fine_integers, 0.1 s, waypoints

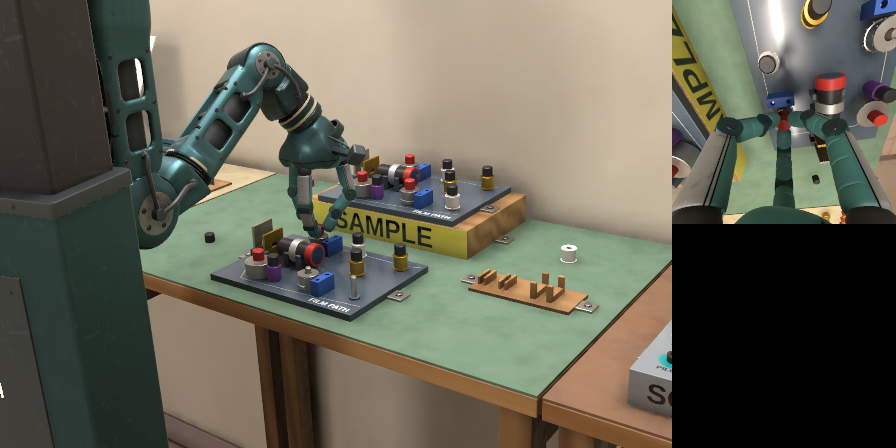R 334 -105 51, 0 0 -100, -61 79 0, 12, tips 0 -14 152, 12 7 152, -12 7 152. Base. Camera -693 -660 480, 84 43 -35, 44 -90 -6
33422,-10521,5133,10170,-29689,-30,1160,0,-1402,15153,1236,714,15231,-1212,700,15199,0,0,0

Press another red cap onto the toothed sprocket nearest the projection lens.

33454,-10557,5144,10009,-29799,-15,0,0,-849,14926,627,209,14861,-486,285,14795,-1,0,-4
